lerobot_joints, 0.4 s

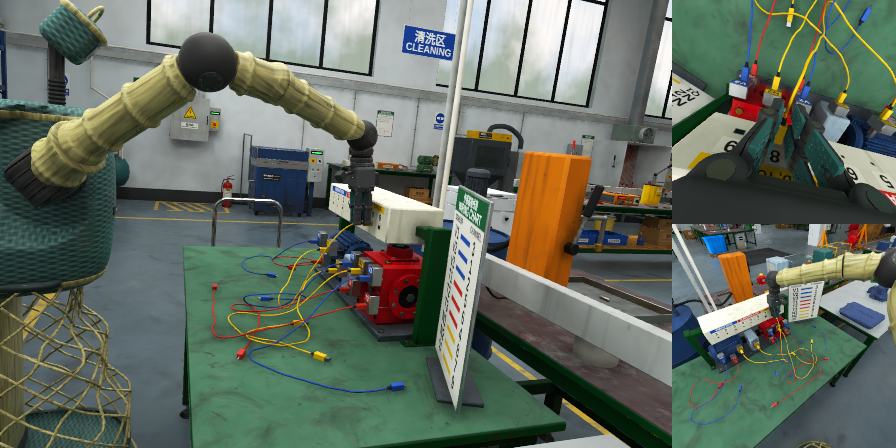R joints 132 32 39 83 -53 -68 29, 873 -272 305, 10 1 -99, -1 100 1, 13. Torso joints 579. Base. Camera 389 -1522 533, 31 93 -18, 95 -29 10
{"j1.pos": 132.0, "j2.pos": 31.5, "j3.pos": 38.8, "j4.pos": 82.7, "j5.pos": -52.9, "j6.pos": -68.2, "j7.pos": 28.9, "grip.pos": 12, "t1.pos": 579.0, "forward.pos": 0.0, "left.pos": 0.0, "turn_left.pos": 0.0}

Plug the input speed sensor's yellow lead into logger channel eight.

{"j1.pos": 132.1, "j2.pos": 31.5, "j3.pos": 38.7, "j4.pos": 82.8, "j5.pos": -52.9, "j6.pos": -68.1, "j7.pos": 29.0, "grip.pos": 32, "t1.pos": 578.9, "forward.pos": -0.2, "left.pos": 0.0, "turn_left.pos": 0.0}
